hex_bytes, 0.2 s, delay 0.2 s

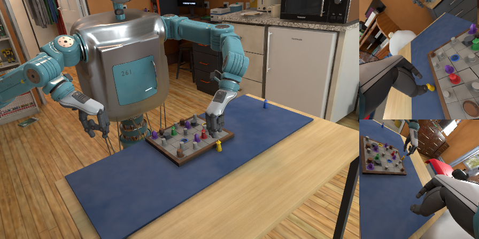R -280 394 688, 0 100 0, 96 0 -28, 12, tips 15 28 124, 15 67 126, 7 43 74. L 71 479 780, 0 100 0, 60 0 80, 12, tips 15 -28 124, 15 -66 125, 6 -44 74. Base. Camera 1341, -5 48 88, 99 11 0

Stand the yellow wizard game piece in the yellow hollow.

800800800800800800DE68008008008008008008008008008077FB81A80981380ADF5800800800800800800800800800800800800
